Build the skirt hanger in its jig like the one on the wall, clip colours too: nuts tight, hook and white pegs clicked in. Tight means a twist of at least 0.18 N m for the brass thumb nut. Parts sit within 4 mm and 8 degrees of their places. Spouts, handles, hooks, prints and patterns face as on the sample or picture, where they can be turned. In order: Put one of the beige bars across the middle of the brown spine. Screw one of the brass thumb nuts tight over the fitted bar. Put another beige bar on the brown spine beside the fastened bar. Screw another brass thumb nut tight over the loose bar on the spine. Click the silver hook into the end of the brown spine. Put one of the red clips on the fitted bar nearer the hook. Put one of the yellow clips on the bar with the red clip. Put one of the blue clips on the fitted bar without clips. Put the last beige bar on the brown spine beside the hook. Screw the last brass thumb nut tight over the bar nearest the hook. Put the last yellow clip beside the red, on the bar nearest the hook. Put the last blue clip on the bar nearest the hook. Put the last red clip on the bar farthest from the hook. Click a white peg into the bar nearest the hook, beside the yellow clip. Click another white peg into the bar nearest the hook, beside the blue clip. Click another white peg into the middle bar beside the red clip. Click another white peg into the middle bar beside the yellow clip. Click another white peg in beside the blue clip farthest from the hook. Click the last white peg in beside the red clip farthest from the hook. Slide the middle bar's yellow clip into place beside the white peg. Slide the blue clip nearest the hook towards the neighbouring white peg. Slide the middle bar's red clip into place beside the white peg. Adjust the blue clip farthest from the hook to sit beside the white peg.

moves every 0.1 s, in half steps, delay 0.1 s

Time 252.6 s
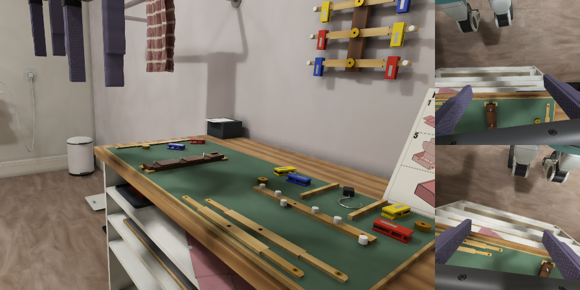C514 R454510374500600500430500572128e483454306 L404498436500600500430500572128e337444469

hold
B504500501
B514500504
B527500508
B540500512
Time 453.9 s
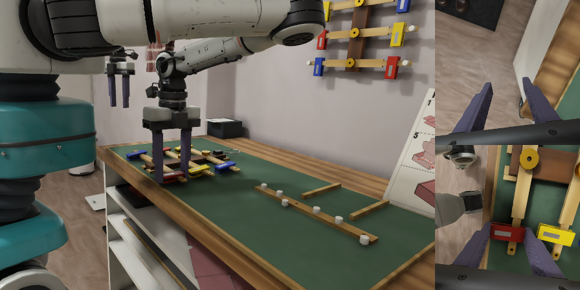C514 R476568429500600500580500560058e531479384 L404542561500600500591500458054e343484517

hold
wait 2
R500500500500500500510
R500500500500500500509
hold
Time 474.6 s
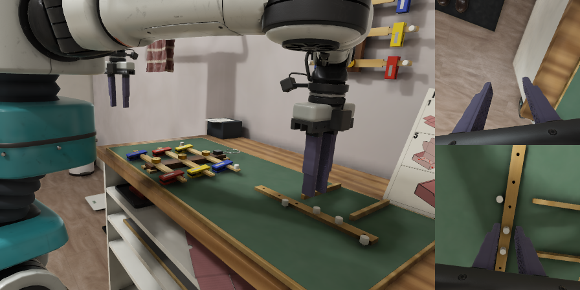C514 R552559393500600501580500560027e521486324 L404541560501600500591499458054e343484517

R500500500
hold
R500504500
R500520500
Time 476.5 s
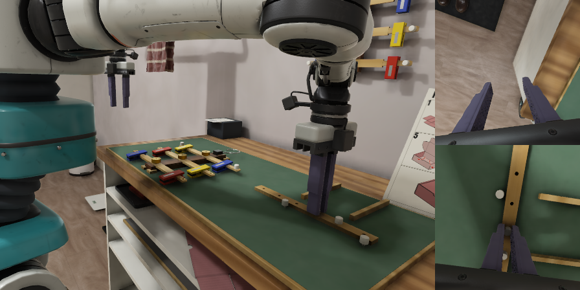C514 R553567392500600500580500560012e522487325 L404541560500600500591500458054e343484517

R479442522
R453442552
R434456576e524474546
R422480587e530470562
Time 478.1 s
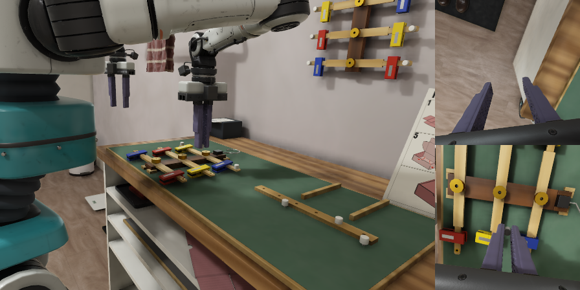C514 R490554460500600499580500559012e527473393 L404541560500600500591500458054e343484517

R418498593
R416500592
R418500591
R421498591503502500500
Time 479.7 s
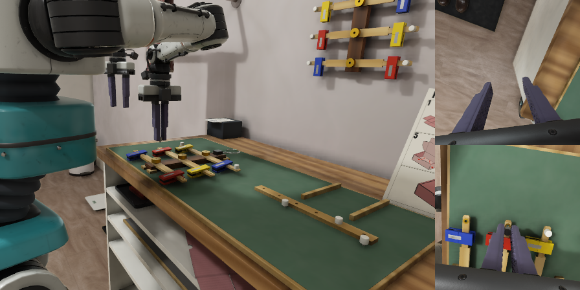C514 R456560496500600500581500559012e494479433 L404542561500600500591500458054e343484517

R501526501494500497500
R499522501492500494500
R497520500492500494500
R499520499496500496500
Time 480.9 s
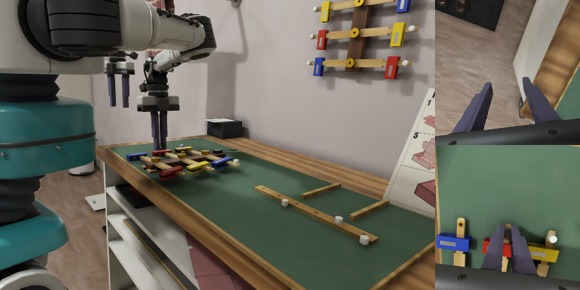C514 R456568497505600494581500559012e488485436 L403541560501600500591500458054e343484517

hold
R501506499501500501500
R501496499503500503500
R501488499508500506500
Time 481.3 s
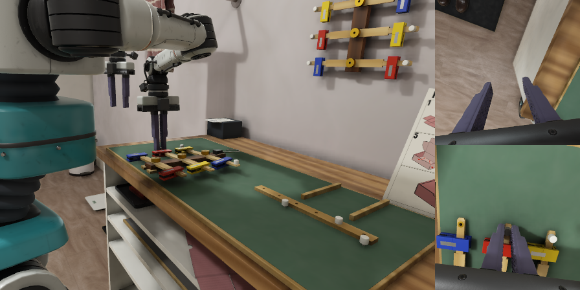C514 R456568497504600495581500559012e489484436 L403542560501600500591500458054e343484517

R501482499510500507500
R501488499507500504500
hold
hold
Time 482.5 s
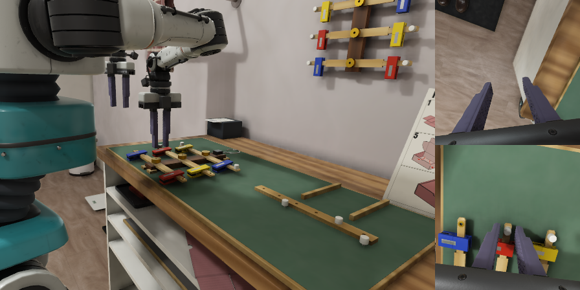C514 R456565496500600500581500559027e494482433 L404541560500600500591500458054e343484517

R501498499
R506480495
R513460485
R535458459e546462465
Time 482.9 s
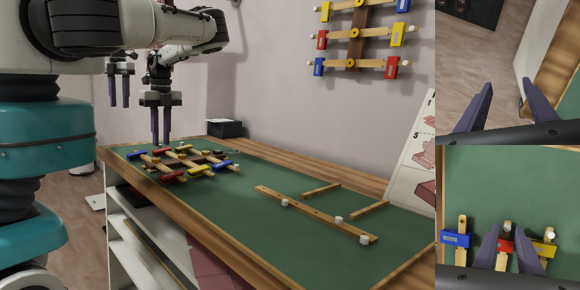C514 R457562496500600500581500559027e495481433 L404542561501600500591500458054e343484517

R562468431
R576484415
R579498409
R579504409
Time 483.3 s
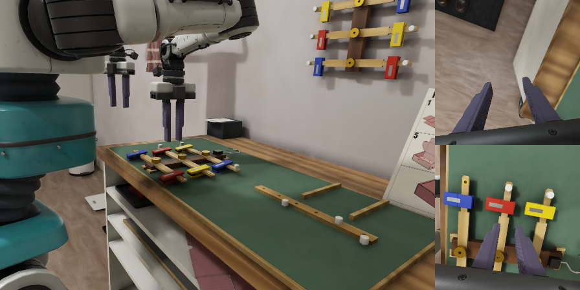C514 R471556480500600501580499559027e509474421 L404541560501600500591499458054e343484517

R581504408
R581504408
R581504411e546496400
R582504409e537500397
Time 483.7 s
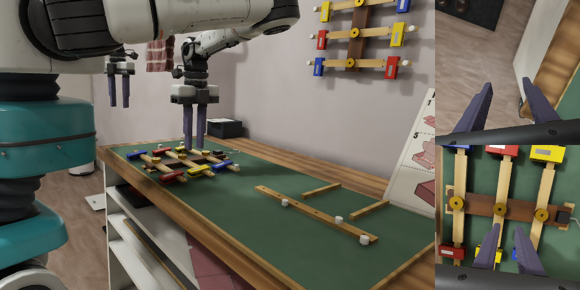C514 R489557461500600501581499559027e525473399 L404542560501600500591499458054e343484517

R579504409e531504392
R581504408e522506386
R581504411
R581504411
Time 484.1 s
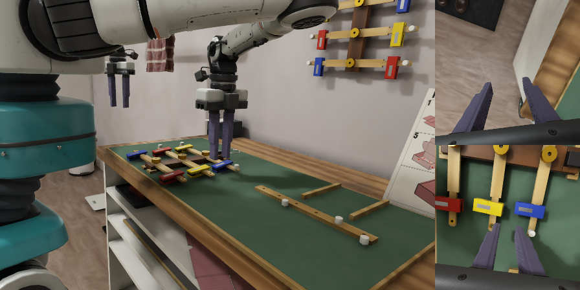C514 R507558441500600501581500559027e532474374 L404541560501600500591499458054e343484517

R579502409
R579502409
R579504409
R581504411
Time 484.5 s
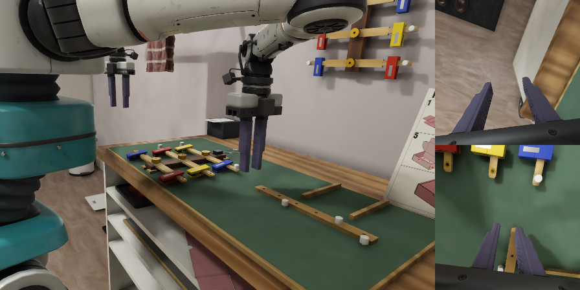C514 R525558421500600501580500559027e531479349 L404541560501600500591499458054e343484517

R581502411
R581502411
R581504411
R579504412
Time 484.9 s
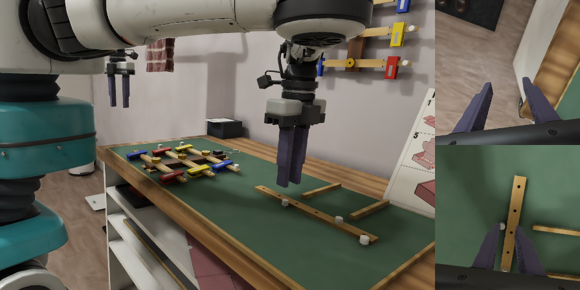C514 R543559401500600501581500559027e525484330 L404541560501600500591499458054e343484517

R575502416
R562502429
R547502448
R525502474
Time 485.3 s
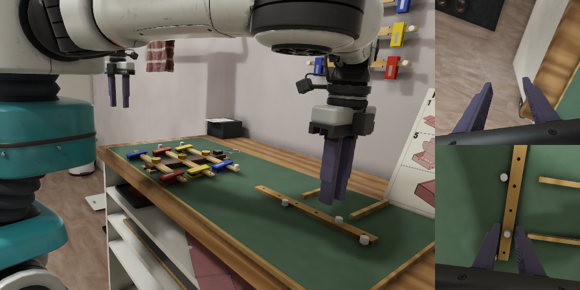C514 R558559384499600501581500559027e519487320 L404541560501600500591499458054e343484517

R507500493
hold
R500500500
R500502500
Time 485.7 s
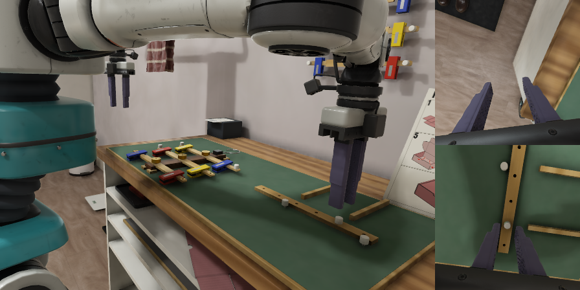C514 R560559382500600500581500559027e518488320 L404541560501600500591500458054e343484517

R500516500
R499534501
R500538500
R500534500
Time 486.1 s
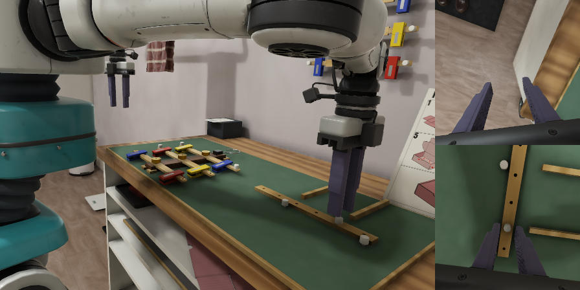C514 R560564382500600500581500559027e519488320 L404541560500600500591500458054e343484517

R500520500
hold
hold
R499500501500498500473
hold
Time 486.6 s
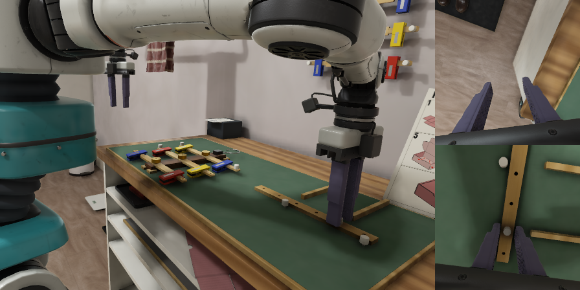C514 R560568382500600500581500559027e519488320 L404541560501600500591500458054e343484517

hold
hold
hold
hold
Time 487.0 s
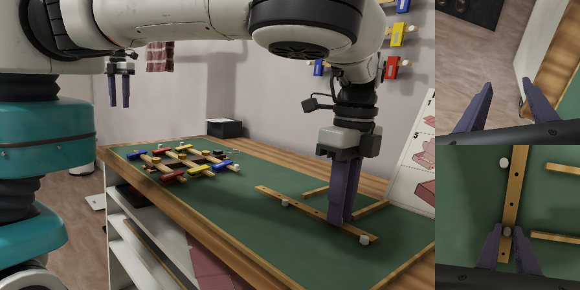C514 R560568382500600500580500560013e519488320 L404541560500600500591500458054e343484517

R500498500
R500478500
R496454504
R474442525
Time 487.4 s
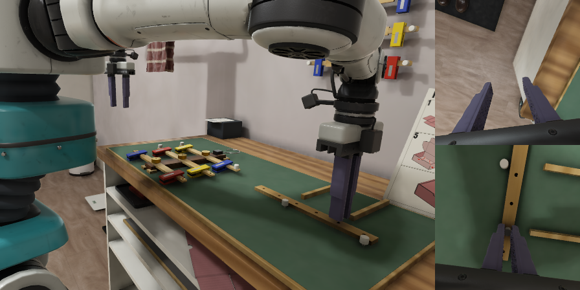C514 R560564382500600500580500560012e519488320 L404541560500600500591500458054e343484517

R447442549
R428462567
R418484576499502501500
R414496581
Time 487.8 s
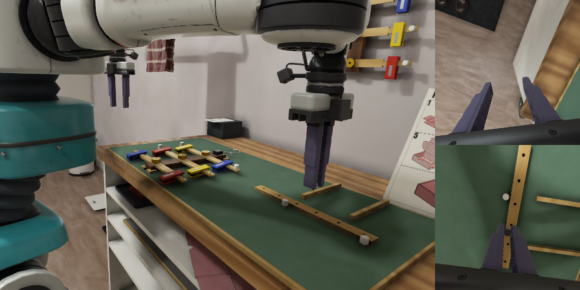C514 R548554394501600500580499560012e520487322 L403541560500600500591500458054e343484517

R412500579
R412500579e529478563
R414500581
R415500582
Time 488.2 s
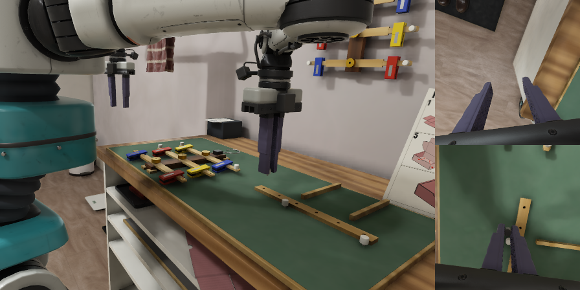C514 R528554411501600499581500559012e527483335 L404541560500600500591500458054e343484517

R412502582
R415500579
R418498576
R433500563e504488586
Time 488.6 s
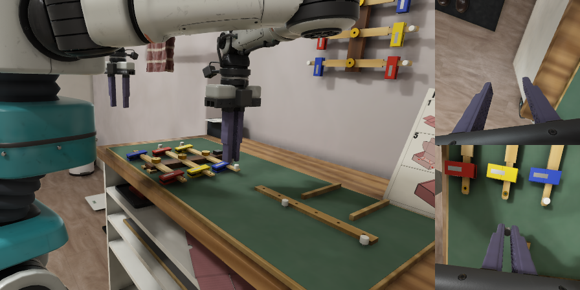C514 R509554429501600499581500559012e533479356 L404541560500600500591500458054e343484517

R450500546e499488564
R474500525
hold
hold
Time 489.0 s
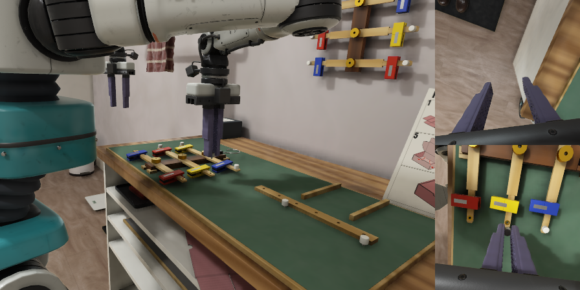C514 R500554437500600499581500559012e533477371 L404542561500600500591500458054e343484517

hold
R500524500
R499544499
R499544499
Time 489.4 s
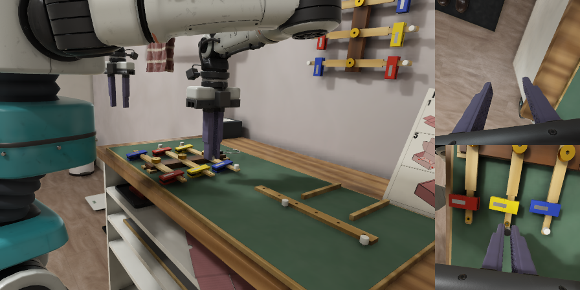C514 R500558437500600499581500559012e533478371 L403541560501600500591500458054e343484517

R500534500
R500526500506500503500
R501520499508500506500
R500520497508500506500
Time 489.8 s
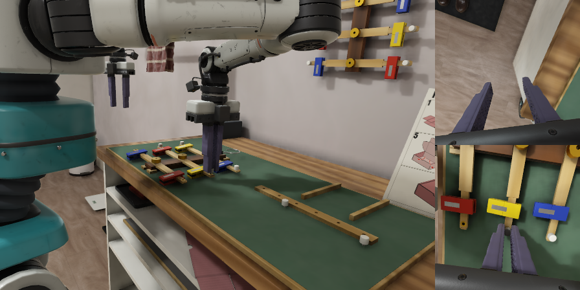C514 R500565437498600502581500559012e533482370 L404542561501600500591500458054e343484517

R500520500507500504500
R500520500
R500524500
R500524500
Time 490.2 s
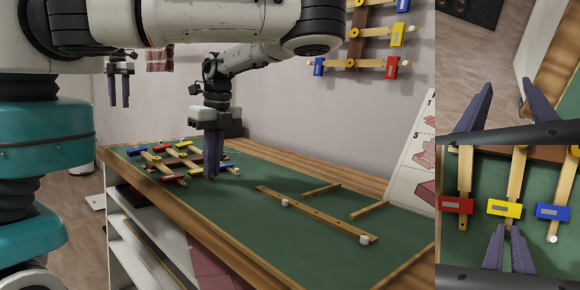C514 R500567437496600507581499559012e534484366 L403541560501600500591499458054e343484517

hold
hold
hold
R500506500497500500500
R501496499494500497500
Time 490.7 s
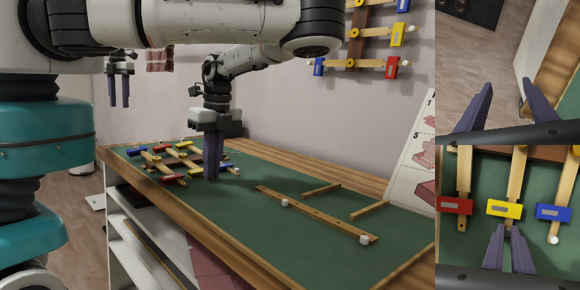C514 R500568437496600506581500559012e534485366 L403541560501600500591499458054e343484517

R500488500492502494500
R500484500490502493500
R500490500493500496500
hold
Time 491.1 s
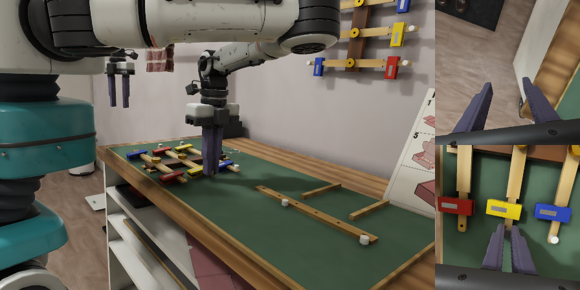C514 R499566437500600500581500559012e533483371 L403542561501600500591500458054e343484517

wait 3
R501500499500500500510
R501500499500500500508
hold
hold
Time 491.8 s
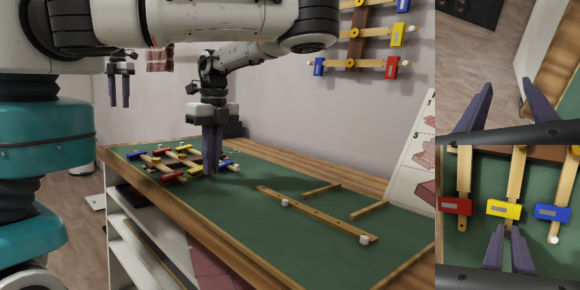C514 R500566437500600500581500559012e533483371 L404541561501600500591500458054e343484517

R500498500
R499484501e499482501
R499470501e497478503
R500478500e499488499
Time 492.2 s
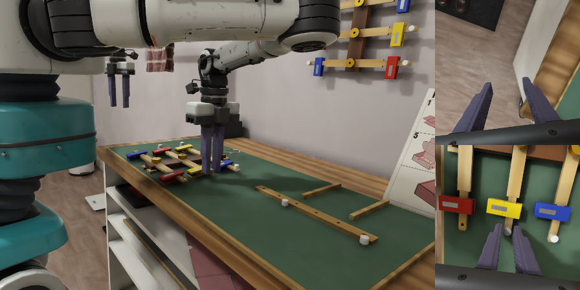C514 R500564437500600500581500559020e533481371 L404542560500600500591500458054e343484517

R499492499
hold
R500500500
R501500501500500500480
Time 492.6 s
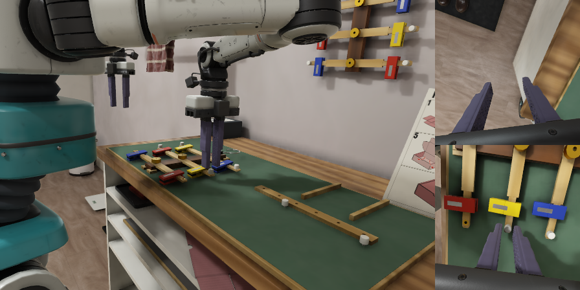C514 R499561437500600500581500559020e533480371 L404541560500600500591500458054e343484517

hold
hold
hold
hold
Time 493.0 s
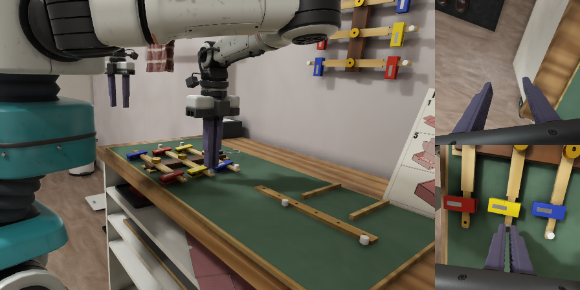C514 R500561437500600500581500559000e533480371 L404541560501600500591500458054e343484517

hold
R500502500
R500508497503500503500
R500514497507500504500
R501518499508500506500
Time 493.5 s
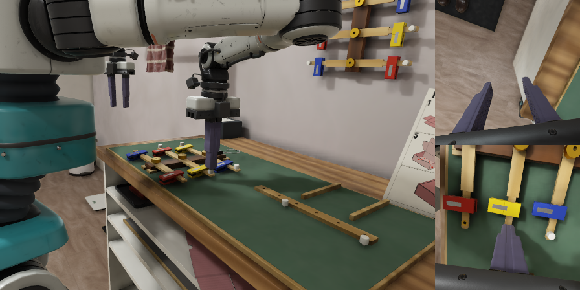C514 R500562437499600502581500559000e533480370 L404542561501600500591500458054e343484517

R501518499507500504500
R501518499
R500518500501500501500
R499520501
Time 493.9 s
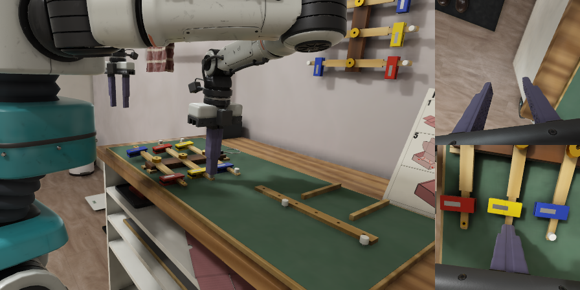C514 R500566437496600506581500559000e533483366 L403541560501600500591499458054e343484517

R499526501
R499528501
hold
hold
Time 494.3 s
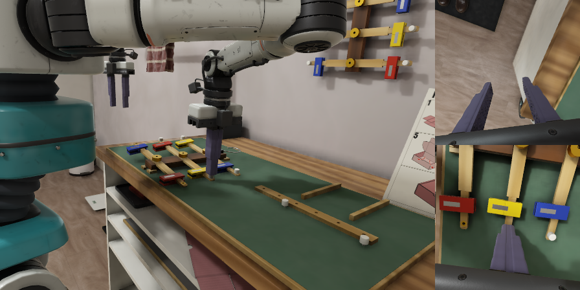C514 R500566437496600507581499559000e533483366 L403541560501600500591499458054e343484517

R499524501
R499512501497500500500
R499498501496500498500
R499488501492500497500
R499480501490500493500
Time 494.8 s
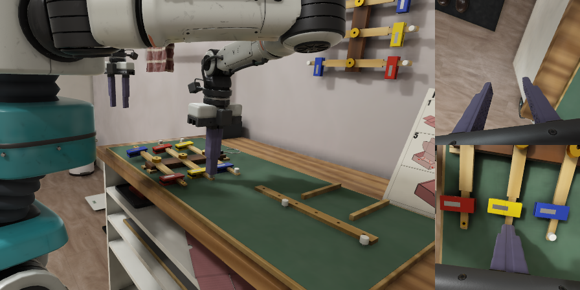C514 R500565437497600505581500559000e533483367 L403542561500600500591500458054e343484517

R500484503
R499494501499500499500
R500500500
hold
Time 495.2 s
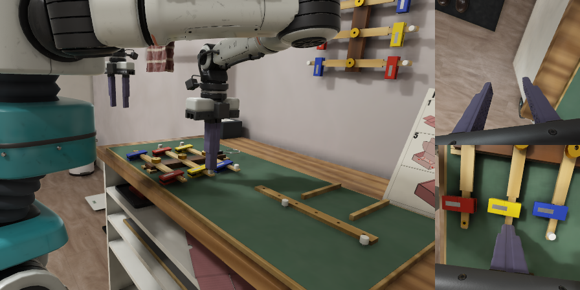C514 R499563437500600500581500559000e533481371 L404541561501600500591500458054e343484517

hold
hold
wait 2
R513480488500500500527
R531464471
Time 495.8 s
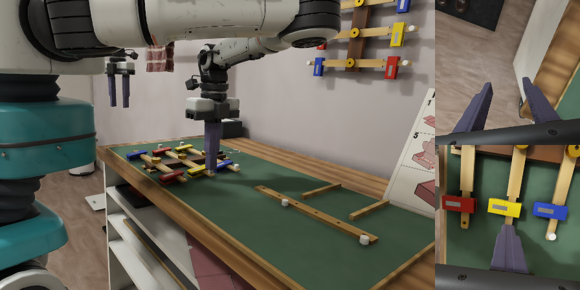C514 R500562437500600500581500559000e533481371 L404541561500600500591500458054e343484517

R556472448
R582490426
R592500417
R594506413
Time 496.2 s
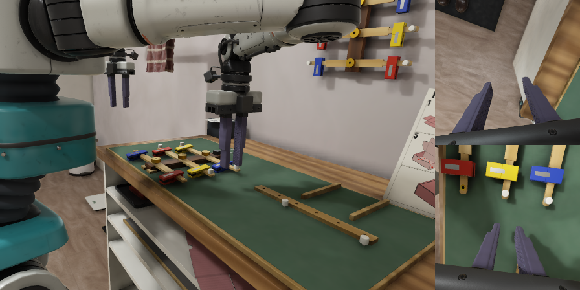C514 R514557424500600501581500559027e532481354 L404541560501600500591499458054e343484517

R592510414
R589510417
R574506433499498499500
R554504452
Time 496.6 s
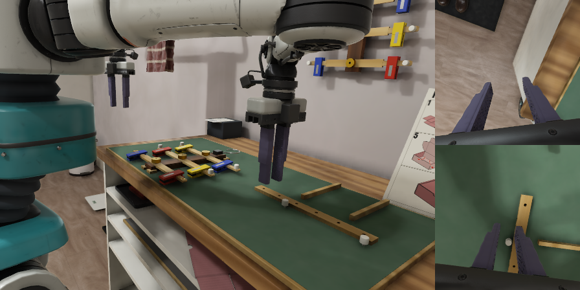C514 R534559406499600501581500559027e526485332 L404541560501600500591499458054e343484517

R528502474
hold
hold
hold
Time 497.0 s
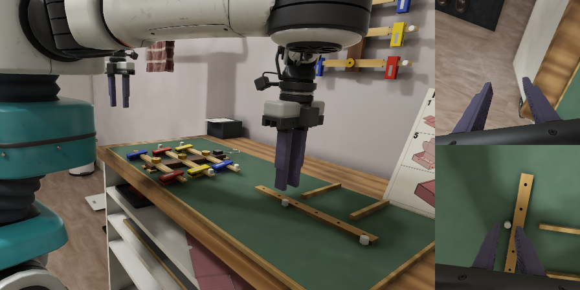C514 R539559401500600500580500560027e523486327 L404541560501600500591500458054e343484517

hold
R500520500
R500538500
R501542501
